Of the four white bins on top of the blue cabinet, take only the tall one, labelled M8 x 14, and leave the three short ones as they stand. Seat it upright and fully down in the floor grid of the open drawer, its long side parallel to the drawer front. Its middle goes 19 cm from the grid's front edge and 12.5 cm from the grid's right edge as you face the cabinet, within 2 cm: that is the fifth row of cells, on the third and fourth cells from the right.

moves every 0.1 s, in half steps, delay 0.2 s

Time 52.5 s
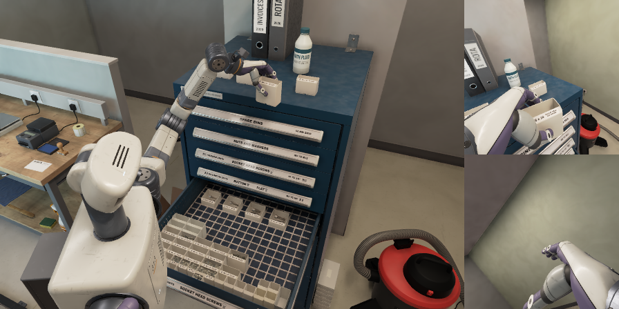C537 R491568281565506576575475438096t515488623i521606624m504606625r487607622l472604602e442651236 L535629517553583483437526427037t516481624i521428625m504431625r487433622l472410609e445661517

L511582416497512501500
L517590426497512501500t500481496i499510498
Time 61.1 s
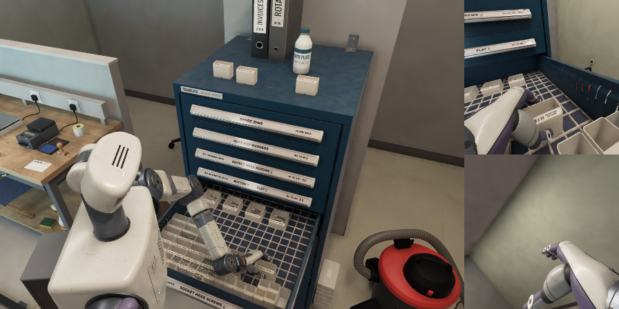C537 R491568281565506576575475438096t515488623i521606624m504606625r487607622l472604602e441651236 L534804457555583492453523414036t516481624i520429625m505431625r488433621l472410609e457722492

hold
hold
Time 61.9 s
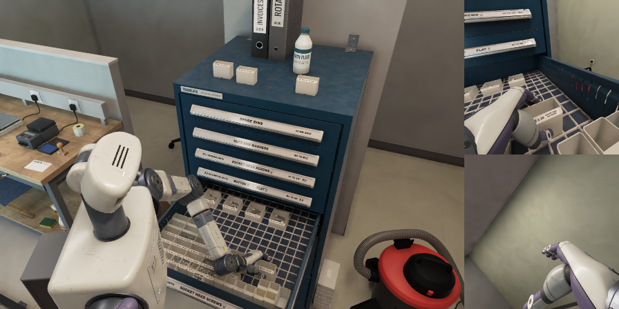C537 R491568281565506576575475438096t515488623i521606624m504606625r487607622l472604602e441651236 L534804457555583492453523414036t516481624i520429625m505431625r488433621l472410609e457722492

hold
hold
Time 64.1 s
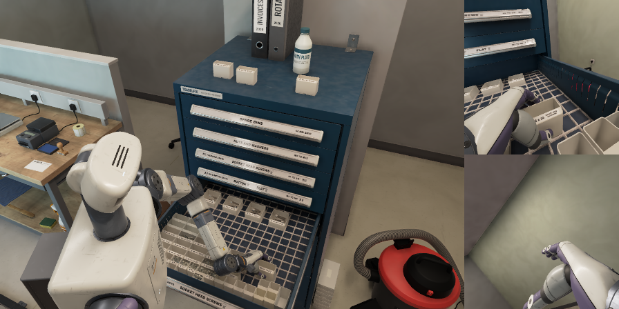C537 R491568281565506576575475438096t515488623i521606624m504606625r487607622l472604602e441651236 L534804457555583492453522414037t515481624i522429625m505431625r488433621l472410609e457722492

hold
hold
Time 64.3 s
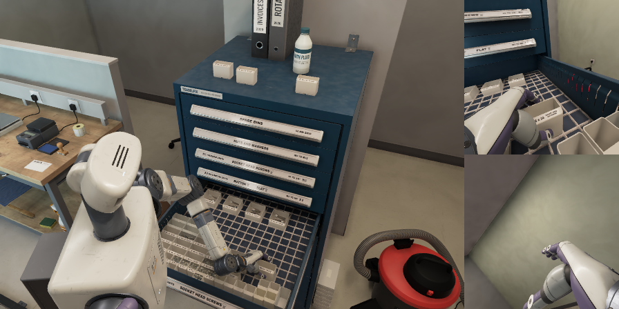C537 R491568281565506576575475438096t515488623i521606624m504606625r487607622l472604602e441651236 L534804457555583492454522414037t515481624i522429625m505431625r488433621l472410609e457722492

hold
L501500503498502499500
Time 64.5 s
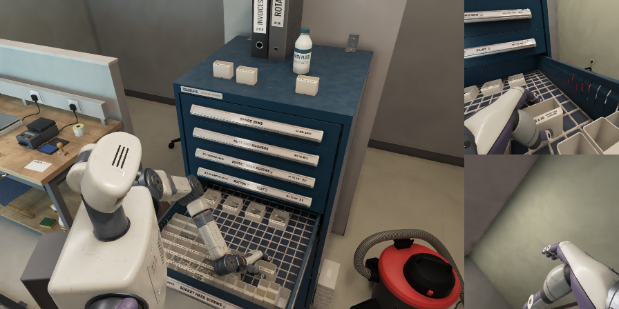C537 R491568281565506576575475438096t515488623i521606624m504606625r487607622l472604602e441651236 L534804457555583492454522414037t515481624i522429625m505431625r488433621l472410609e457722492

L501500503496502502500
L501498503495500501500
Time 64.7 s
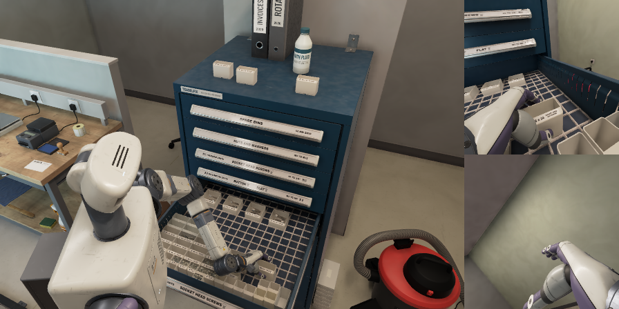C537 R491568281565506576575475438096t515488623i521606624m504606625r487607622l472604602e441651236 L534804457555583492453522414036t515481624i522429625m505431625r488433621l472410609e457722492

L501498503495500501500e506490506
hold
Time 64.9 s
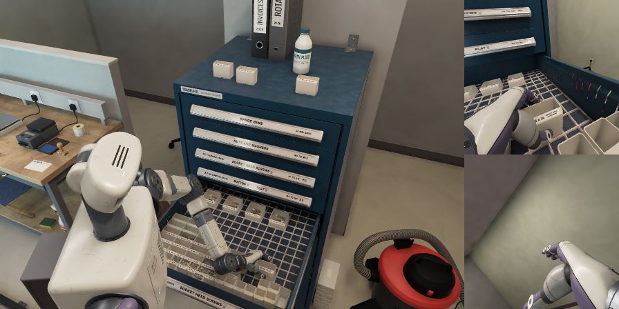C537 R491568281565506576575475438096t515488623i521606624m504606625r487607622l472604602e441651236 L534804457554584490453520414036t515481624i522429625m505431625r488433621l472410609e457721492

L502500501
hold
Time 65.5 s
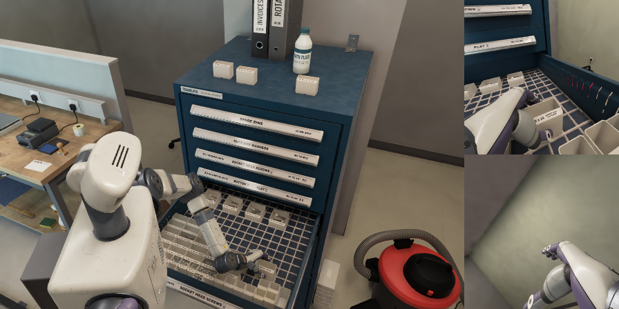C537 R491568281565506576575475438096t515488623i521606624m504606625r487607622l472604602e442651236 L534804457554584489453518414036t515481624i522429625m505431625r488433621l472410609e457720493

hold
hold
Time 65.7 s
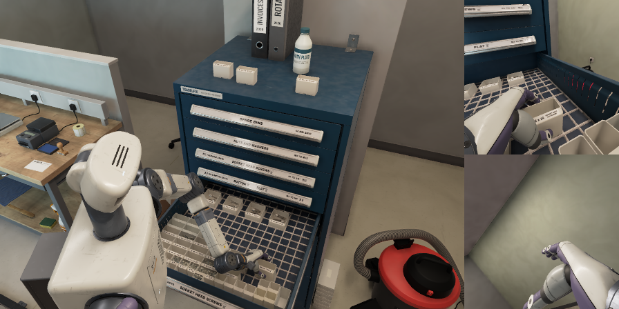C537 R491568281565506576575475438096t515488623i521606624m504606625r487607622l472604602e442651236 L534804457554584489453518414036t515481624i522429625m505431625r488433621l472410609e457720493

hold
hold
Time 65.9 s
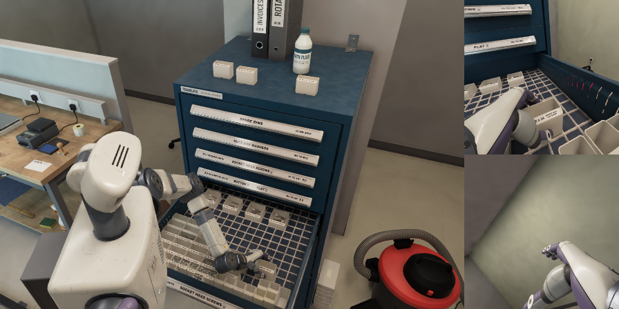C537 R491568281565506576575475438096t515488623i521606624m504606625r487607622l472604602e442651236 L534804457554584489453518414036t515481625i521429625m505431625r488433621l472410609e457720493

hold
hold
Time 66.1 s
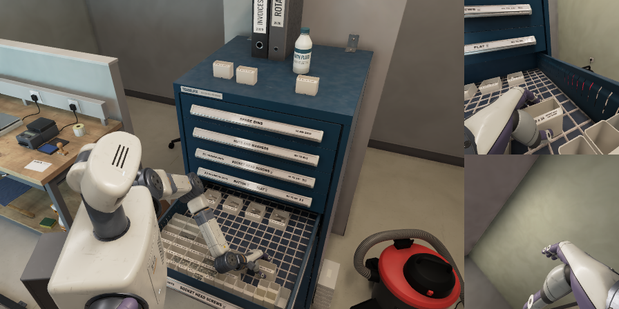C537 R491568281565506576575475438096t515488623i521606624m504606625r487607622l472604602e442651236 L534804457554584489453518414036t515481625i521429625m505431625r488433621l472410609e457720493

hold
hold
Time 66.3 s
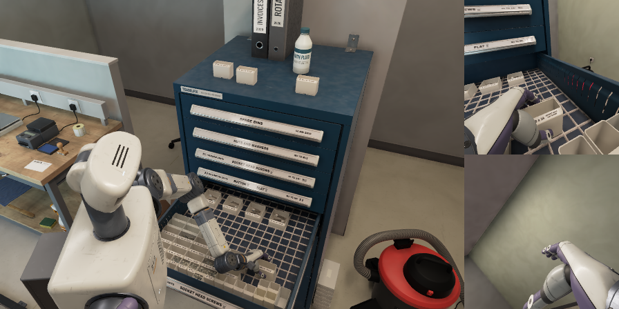C537 R491568281565506576575475438096t515488623i521606624m504606625r487607622l472604602e442651236 L534804457554584489453518414036t515481625i521429625m505431625r488433621l472410609e457720493

hold
hold
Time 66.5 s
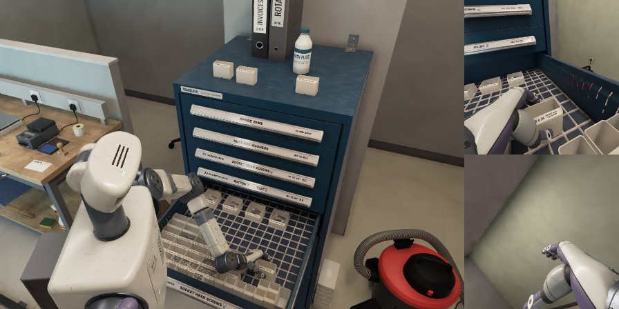C537 R491568281565506576575475438096t515488623i521606624m504606625r487607622l472604602e442651236 L534804457554584489453518414036t515481625i521429625m505431625r488433621l472410609e457720493

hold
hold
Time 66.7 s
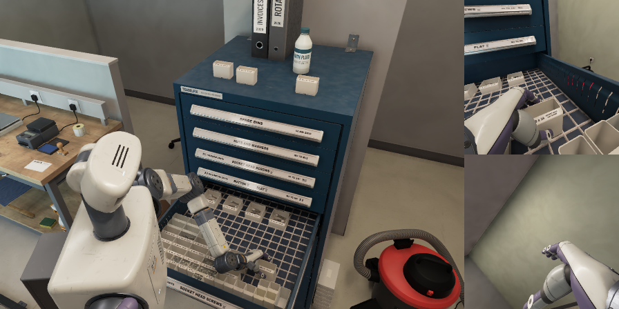C537 R491568281565506576575475438096t515488623i521606624m504606625r487607622l472604602e442651236 L534804457554584489453518414036t515481625i521429625m505431625r488433621l472410609e457720493

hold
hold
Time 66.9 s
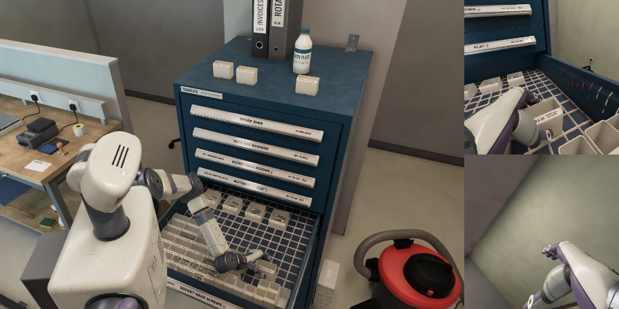C537 R491568281565506576575475438096t515488623i521606624m504606625r487607622l472604602e442651236 L534804457554584489453518414036t515481625i521429625m505431625r488433621l472410609e457720493

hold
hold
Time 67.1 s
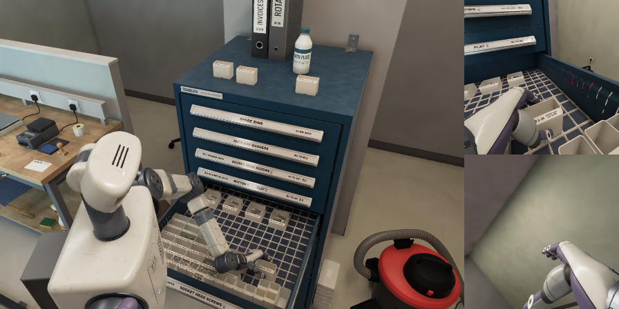C537 R491568281565506576575475438096t515488623i521606624m504606625r487607622l472604602e442651236 L534804457554584489453518414036t515481625i521429625m505431625r488433621l472410609e457720493

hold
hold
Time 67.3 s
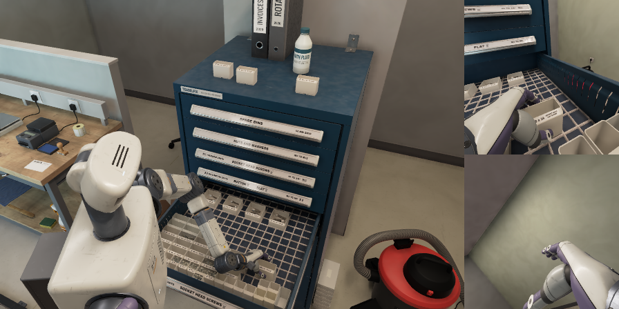C537 R491568281565506576575475438096t515488623i521606624m504606625r487607622l472604602e442651236 L534804457554584489453518414036t515481625i521429625m505431625r488433621l472410609e457720493

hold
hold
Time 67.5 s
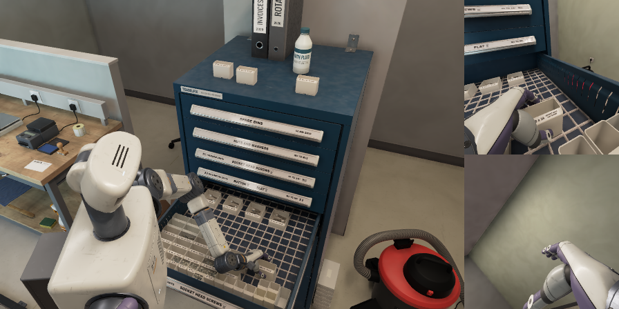C537 R491568281565506576575475438096t515488623i521606624m504606625r487607622l472604602e442651236 L534804457554584489453518414036t515481625i521429625m505431625r488433621l472410609e457720493

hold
Lt500481496m499505499r500502500
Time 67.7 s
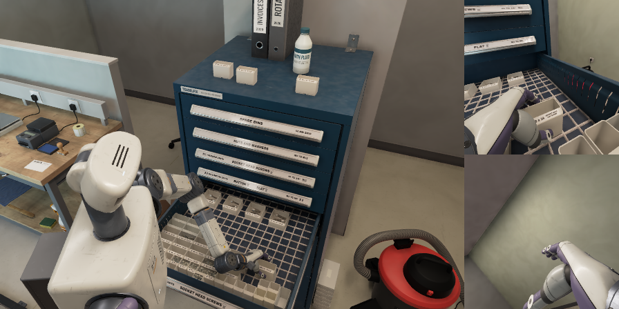C537 R491568281565506576575475438096t515488623i521606624m504606625r487607622l472604602e442651236 L534804457554584489453518414036t515481625i521429625m505431625r488433621l472410609e457720493

hold
hold
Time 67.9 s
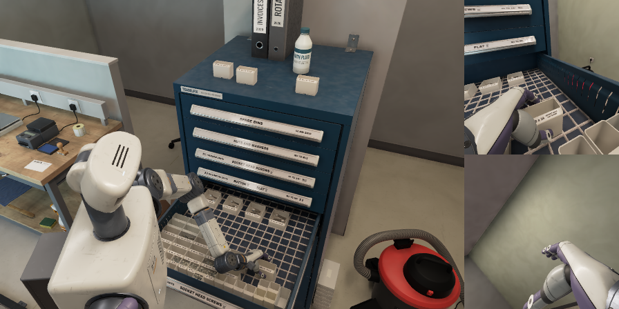C537 R491568281565506576575475438096t515488623i521606624m504606625r487607622l472604602e442651236 L534804457554584489453518414036t515481625i521429625m505431625r488433621l472410609e457720493

hold
hold
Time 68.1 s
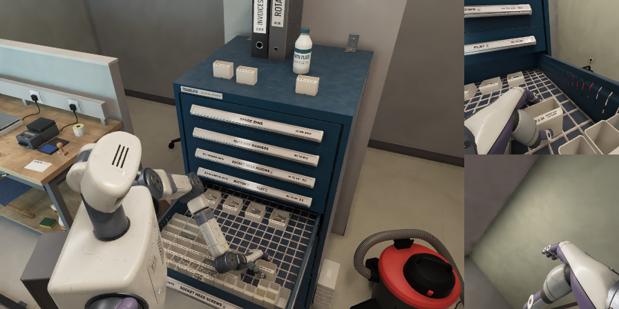C537 R491568281565506576575475438096t515488623i521606624m504606625r487607622l472604602e442651236 L534804457554584489453519414036t515481625i521429625m504431626r488433622l472410609e457720493

hold
hold
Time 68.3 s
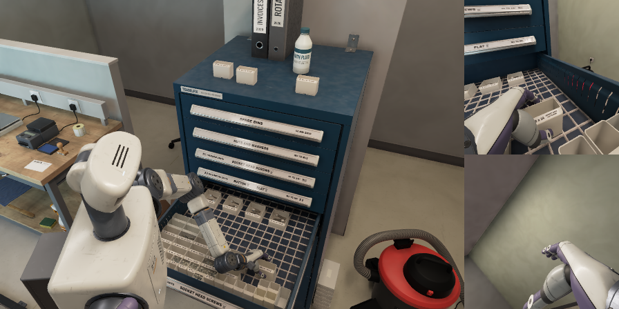C537 R491568281565506576575475438096t515488623i521606624m504606625r487607622l472604602e442651236 L534804457554584489453519414036t515481625i521429625m504431626r488433622l472410609e457720493

hold
hold
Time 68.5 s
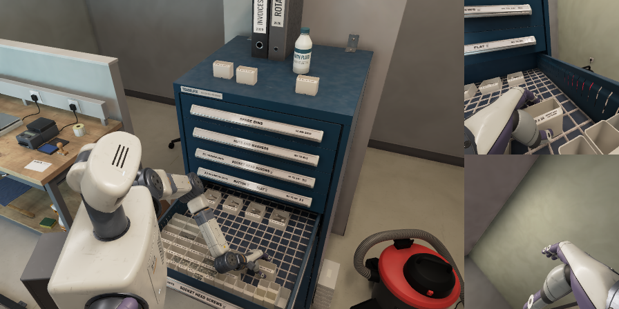C537 R491568281565506576575475438096t515488623i521606624m504606625r487607622l472604602e442651236 L534804457554584489453519414036t515481625i521429625m503431626r488433622l472410609e457720493

hold
hold
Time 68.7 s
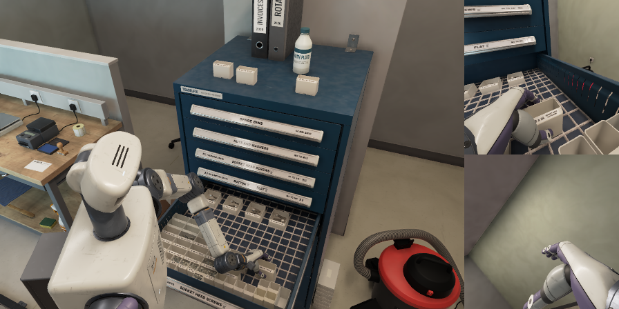C537 R491568281565506576575475438096t515488623i521606624m504606625r487607622l472604602e442651236 L534804457554584489453519414036t515481625i521429625m503431626r488433622l472410609e457720493

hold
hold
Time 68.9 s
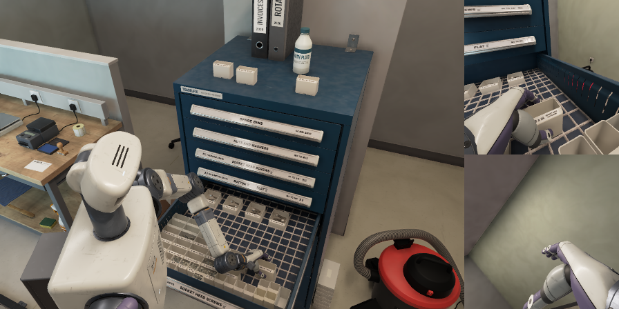C537 R491568281565506576575475438096t515488623i521606624m504606625r487607622l472604602e442651236 L534804457554584489453519414036t515481625i521429625m503431626r488433622l472410609e457720493

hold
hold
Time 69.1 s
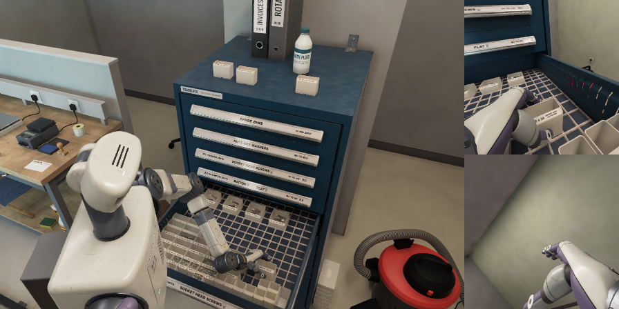C537 R491568281565506576575475438096t515488623i521606624m504606625r487607622l472604602e442651236 L534804457554584489453519414036t515481625i521429625m503431626r488433622l472410609e457720493

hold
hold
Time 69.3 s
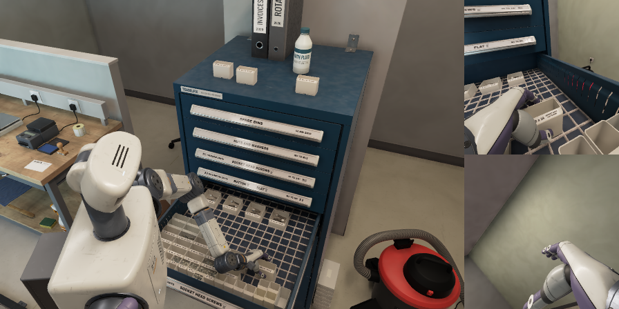C537 R491568281565506576575475438096t515488623i521606624m504606625r487607622l472604602e442651236 L534804457554584489453519414036t515481625i521429625m503431626r488433622l472410609e457720493

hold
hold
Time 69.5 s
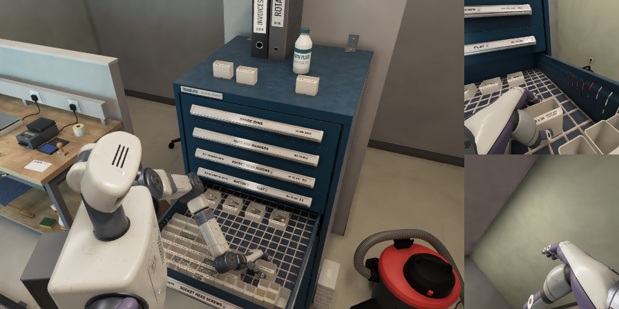C537 R491568281565506576575475438096t515488623i521606624m504606625r487607622l472604602e442651236 L534804457554584489453519414036t515481625i521429625m503431626r488433622l472410609e457720493

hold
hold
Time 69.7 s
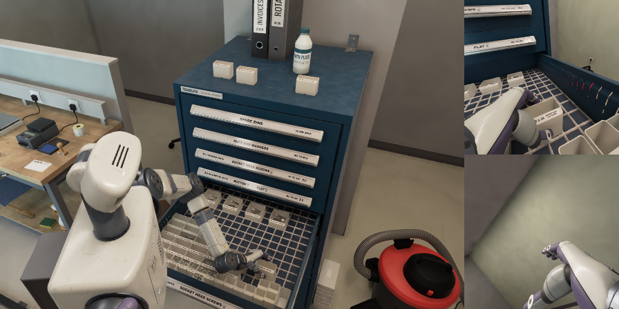C537 R491568281565506576575475438096t515488623i521606624m504606625r487607622l472604602e442651236 L534804457554584489453519414036t515481625i521429625m503431626r488433622l472410609e457720493

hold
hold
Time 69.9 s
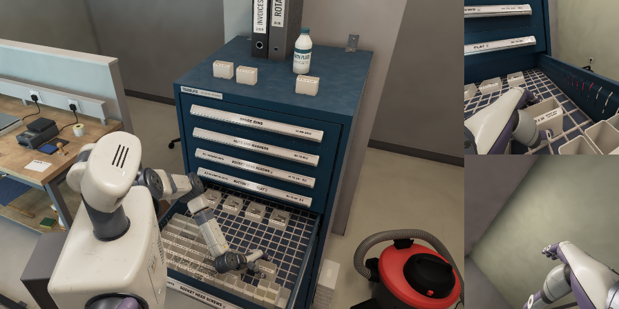C537 R491568281565506576575475438096t515488623i521606624m504606625r487607622l472604602e442651236 L534804457554584489453519414036t515481625i521429625m503431626r488433622l472410609e457720493

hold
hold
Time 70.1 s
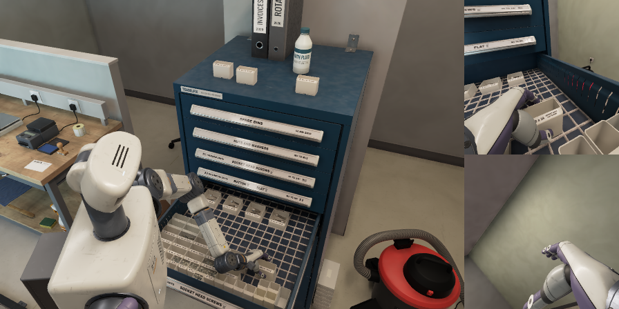C537 R491568281565506576575475438096t515488623i521606624m504606625r487607622l472604602e442651236 L534804457554584489453519414036t515481625i521429625m503431626r488433622l472410609e457720493

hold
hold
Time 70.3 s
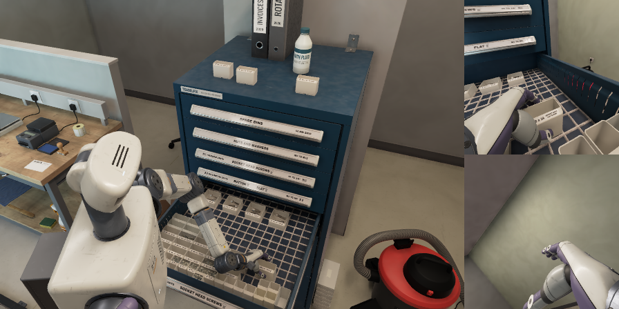C537 R491568281565506576575475438096t515488623i521606624m504606625r487607622l472604602e442651236 L534804457554584489453519414036t515481625i521429625m503431626r488433622l472410609e457720493

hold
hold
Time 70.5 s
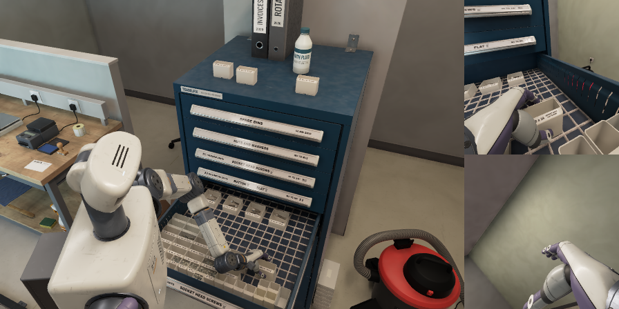C537 R491568281565506576575475438096t515488623i521606624m504606625r487607622l472604602e442651236 L534804457554584489453519414036t515481625i521429625m503431626r488433622l472410609e457720493

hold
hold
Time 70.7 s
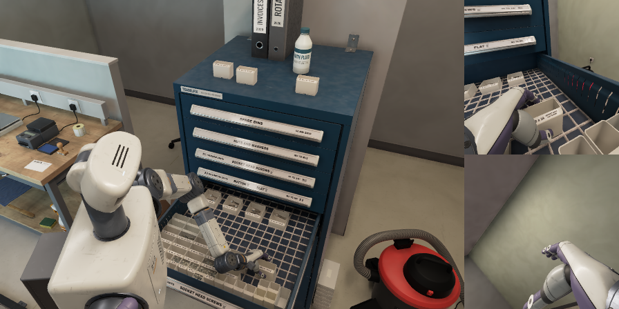C537 R491568281565506576575475438096t515488623i521606624m504606625r487607622l472604602e442651236 L534804457554584489453519414036t515481625i521429625m503431626r488433622l472410609e457720493

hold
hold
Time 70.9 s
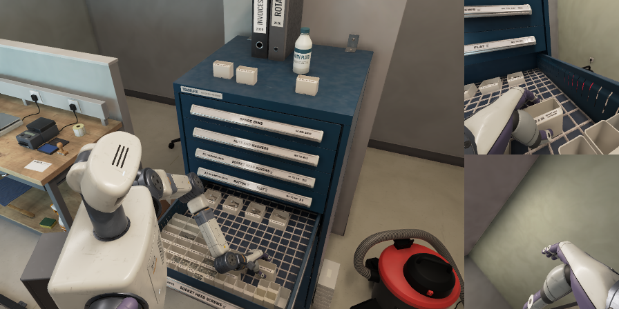C537 R491568281565506576575475438096t515488623i521606624m504606625r487607622l472604602e442651236 L534804457554584489453519414036t515481625i521429625m503431626r488433622l472410609e457720493

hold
Lt499481496
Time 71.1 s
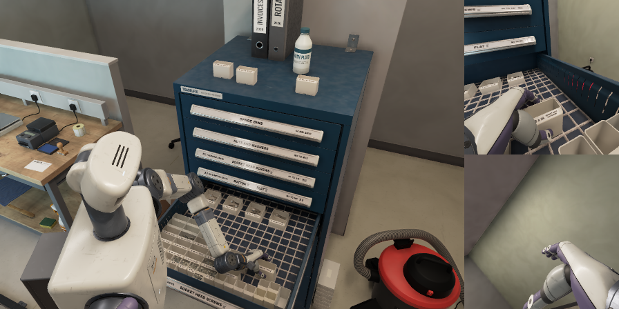C537 R491568281565506576575475438096t515488623i521606624m504606625r487607622l472604602e442651236 L534804457554584489453519414036t515481625i521429625m503431626r488433622l472410609e457720493

hold
hold
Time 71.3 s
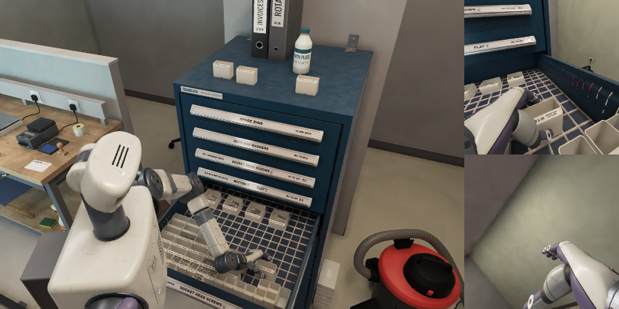C537 R491568281565506576575475438096t515488623i521606624m504606625r487607622l472604602e442651236 L534804457554584489453519414036t515481625i521429625m503431626r488433622l472410609e457720493

hold
hold
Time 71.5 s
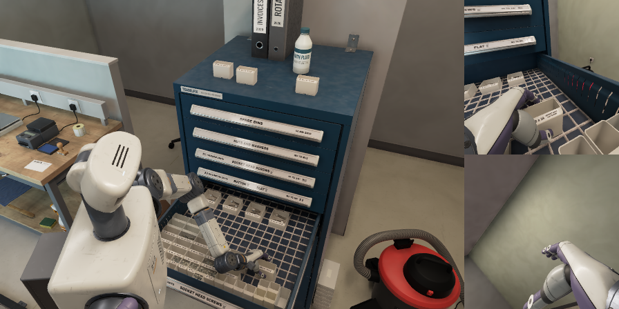C537 R491568281565506576575475438096t515488623i521606624m504606625r487607622l472604602e442651236 L534804457554584489453519414036t515481625i521429625m503431626r488433622l472410609e457720493

hold
hold
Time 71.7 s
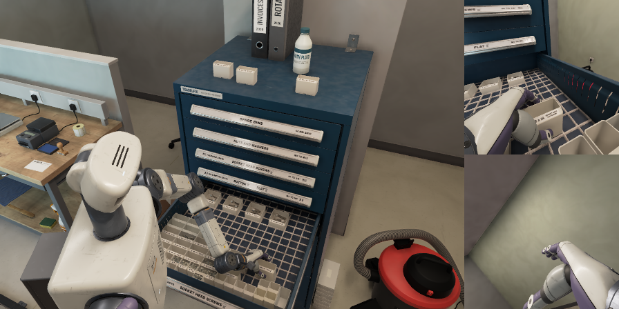C537 R491568281565506576575475438096t515488623i521606624m504606625r487607622l472604602e442651236 L534804457554584489453519414036t515481625i521429625m503431626r488433622l472410609e457720493

hold
hold
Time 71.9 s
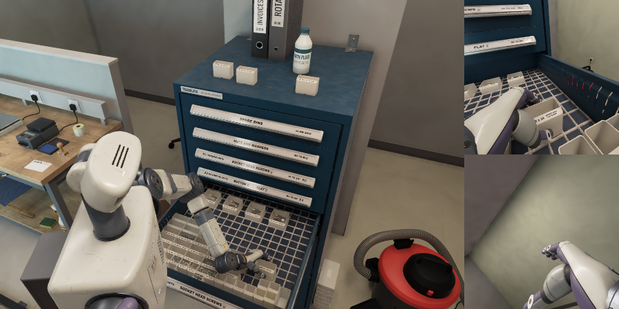C537 R491568281565506576575475438096t515488623i521606624m504606625r487607622l472604602e442651236 L534804457554584489453519414036t515481625i521429625m503431626r488433622l472410609e457720493

L500502500499498502500
L500502500496498502500
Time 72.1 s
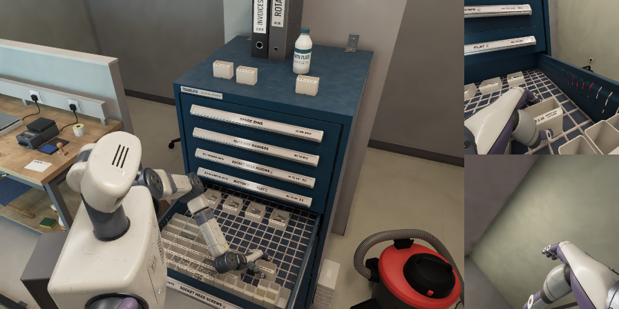C537 R491568281565506576575475438096t515488623i521606624m504606625r487607622l472604602e442651236 L534804457554584489453519414036t515481625i521429625m503431626r488433622l472410609e457720493

L501502498496498502500
L500502500
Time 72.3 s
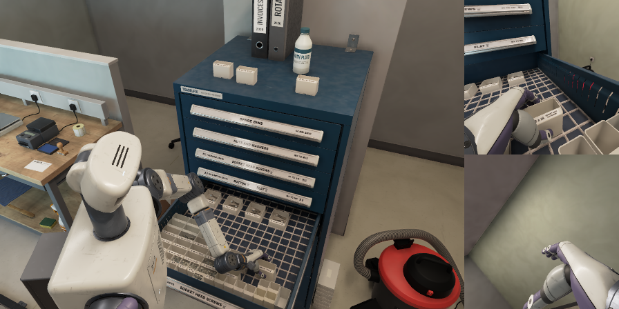C537 R491568281565506576575475438096t515488623i521606624m504606625r487607622l472604602e442651236 L534804457553584489453518413036t515481625i521429625m503431626r488433622l472410609e457720493

L500504500
L500504500
